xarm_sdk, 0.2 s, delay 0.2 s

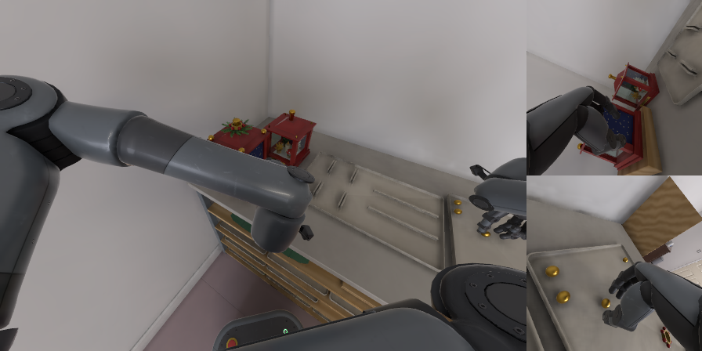R 240 -716 36, -13 6 -99, -35 -94 -1, 32, tips 17 22 124, 26 71 125, 6 71 124, -13 40 67. L 457 -86 146, 61 21 -76, -74 48 -46, 17, tips 17 -23 124, 25 -69 125, 6 -44 75, -13 -40 67. Base. Camera 129 -15 516, 68 -13 -72, -18 -98 0
right.set_servo_cartesian([239.7, -716.1, 35.7, -179.5, 8.3, -20.2])
right.set_gripper_position(284)
right.move_thumb(16.5, 22.5, 123.5)
right.move_index(25.7, 70.9, 124.8)
right.move_middle(5.6, 71.1, 124.4)
right.move_ring(-13.1, 40.4, 66.9)
left.set_servo_cartesian([456.7, -85.7, 145.6, -148.7, 27.0, -107.7])
left.set_gripper_position(148)
left.move_thumb(17.0, -23.1, 123.8)
left.move_index(25.5, -68.7, 124.7)
left.move_middle(5.6, -43.8, 75.2)
left.move_ring(-13.1, -40.4, 66.8)
base.move(0.0, 0.0, 0.0)

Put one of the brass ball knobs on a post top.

right.set_servo_cartesian([244.1, -718.3, 18.7, -179.9, 7.8, -20.2])
right.set_gripper_position(232)
right.move_thumb(16.8, 26.9, 123.5)
right.move_index(25.6, 67.6, 124.8)
right.move_middle(5.6, 69.1, 124.4)
right.move_ring(-13.1, 40.4, 65.8)
left.set_servo_cartesian([456.6, -85.5, 145.7, -148.7, 27.0, -107.7])
left.set_gripper_position(147)
left.move_thumb(17.1, -23.1, 123.0)
left.move_index(25.3, -68.9, 124.7)
left.move_middle(5.6, -43.8, 75.3)
left.move_ring(-13.2, -39.7, 66.4)
